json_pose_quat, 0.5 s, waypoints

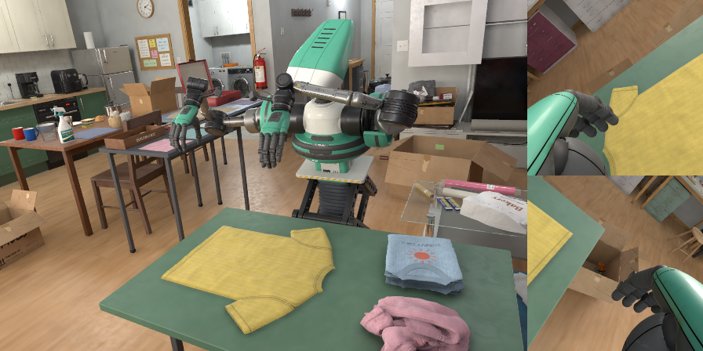R 417 -385 292, 0 0 -100, 100 0 0, 77, tips 15 1 124, 21 92 126, 4 93 125, -12 93 122, -28 96 106. L 500 -18 294, 0 0 -100, -100 -5 0, 77, tips 15 -1 124, 21 -92 126, 4 -93 125, -12 -93 122, -28 -96 106. Base. Camera 1429 481 628, -81 -47 -34, -47 88 -9
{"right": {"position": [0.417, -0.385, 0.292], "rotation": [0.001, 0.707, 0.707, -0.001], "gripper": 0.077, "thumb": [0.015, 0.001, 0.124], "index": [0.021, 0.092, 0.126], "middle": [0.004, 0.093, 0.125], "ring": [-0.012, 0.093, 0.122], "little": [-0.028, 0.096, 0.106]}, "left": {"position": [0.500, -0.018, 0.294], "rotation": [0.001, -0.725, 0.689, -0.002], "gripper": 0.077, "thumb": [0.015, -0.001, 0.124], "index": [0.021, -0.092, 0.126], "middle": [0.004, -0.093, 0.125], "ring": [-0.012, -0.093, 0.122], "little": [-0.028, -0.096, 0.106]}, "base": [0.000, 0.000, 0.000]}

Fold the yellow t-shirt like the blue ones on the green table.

{"right": {"position": [0.435, -0.309, 0.225], "rotation": [0.000, 0.707, 0.707, 0.000], "gripper": 0.036, "thumb": [0.015, 0.022, 0.124], "index": [0.021, 0.071, 0.126], "middle": [0.004, 0.071, 0.125], "ring": [-0.012, 0.072, 0.122], "little": [-0.027, 0.075, 0.109]}, "left": {"position": [0.461, 0.025, 0.224], "rotation": [-0.001, -0.755, 0.655, 0.003], "gripper": 0.036, "thumb": [0.015, -0.022, 0.124], "index": [0.021, -0.071, 0.126], "middle": [0.004, -0.071, 0.125], "ring": [-0.012, -0.074, 0.122], "little": [-0.028, -0.079, 0.109]}}
